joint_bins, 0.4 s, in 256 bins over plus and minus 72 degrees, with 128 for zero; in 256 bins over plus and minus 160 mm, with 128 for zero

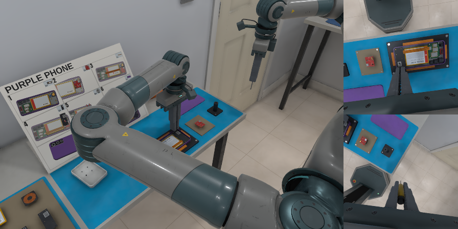R joints 122 57 -102 124 -68 93 -135, 463 -288 999, 0 0 -100, 37 -93 0, 14. L joints 96 22 -90 103 -84 91 80, 564 44 887, 0 0 -100, 2 100 0, 3. Torso joints 584. Base. Camera 83 537 1545, 53 -53 -66, -70 -71 0

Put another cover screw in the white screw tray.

128 128 128 128 128 128 128 0 128 144 130 133 128 131 88 9 128 128 128 128
